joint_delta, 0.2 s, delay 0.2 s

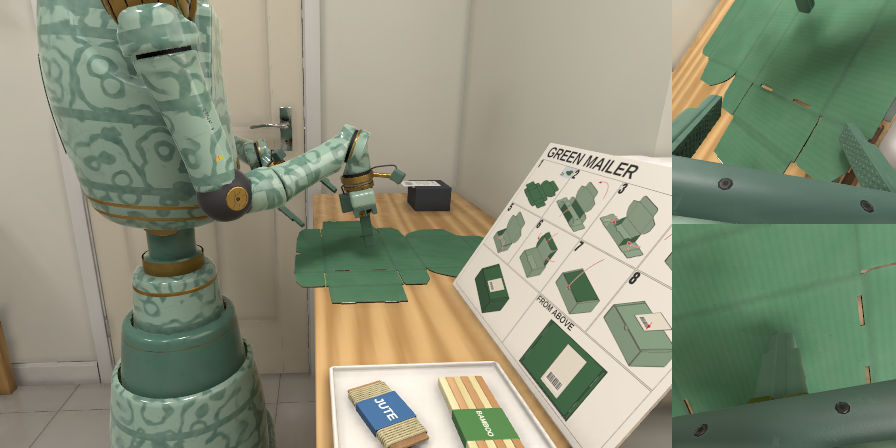R joints 16 -5 -29 95 36 -122 77, 420 -62 38, 19 -2 -98, -12 -99 0, 0. L joints -7 46 -44 126 1 -34 -6, 330 122 76, 66 -52 -54, -73 -25 -64, 110. Torso joints 384. Base. Camera 188 -922 346, 17 94 -29, 98 -18 0

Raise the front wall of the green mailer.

R517505460443494553517500 L562473362437415574350500 B500500500
